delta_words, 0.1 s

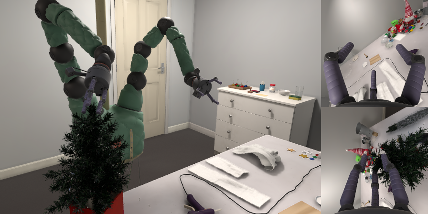R -213 209 739, -3 59 -81, -86 40 32, 39. L 253 245 1118, 33 14 -93, -94 3 -33, 102. Camera 1413, 0 27 96, 100 -2 0

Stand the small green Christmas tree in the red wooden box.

R up 15 away 12 tipaway 0 L right 0 tipaway 0
